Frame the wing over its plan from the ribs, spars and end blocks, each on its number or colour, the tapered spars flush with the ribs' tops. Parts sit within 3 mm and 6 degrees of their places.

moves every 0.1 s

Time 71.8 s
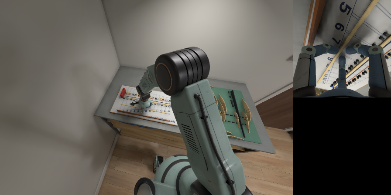C557 R494679343500600501522499598019t500482633i515509632m485509633e517544300

R500505500
hold
Rt500504500i496498500m504498500
hold
Rt500504500i496498500m504498500
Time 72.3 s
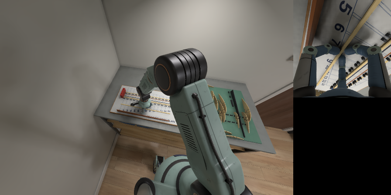C557 R494680343500600501522499597013t500486632i512507632m487507632e517544301

Rt500504500i496497500m504498500
Rt500499500i496497500m504497500
Ri496497500m504497500
Ri496497500m504497500
Ri496497500m504497500
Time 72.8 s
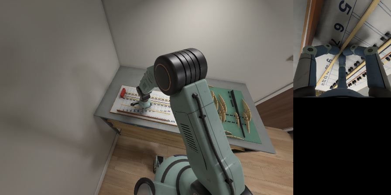C557 R494680343500600501522499597006t500484633i508505633m492505633e517544301

Ri496497500m505497500
Ri499499499m501499499
Rt500503498i497498497m503498497
Rt500504498i496497496m504498496
Rt500504498
hold
Rm504497497
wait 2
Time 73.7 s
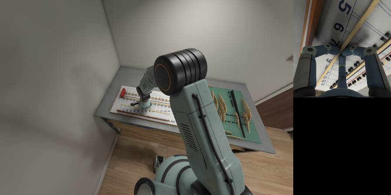C557 R494680343500600501522499597005t500485632i507504632m493504632e517544301

R500494500
R500487500
R500479500
R500476500
R500479500
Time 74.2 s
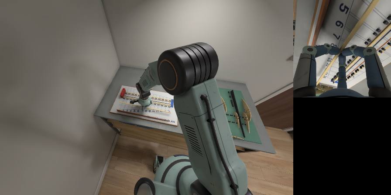C557 R494671343500600501522499597005t500485632i507504632m493504632e519539297

R500486500
R500492500
R500496500
hold
hold
hold
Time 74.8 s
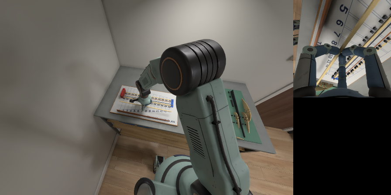C557 R494668343500600501522499597005t500485632i507504632m493504632e520536295

R502494507
R504489517
R508491534
R511497549500499501500
R512500555
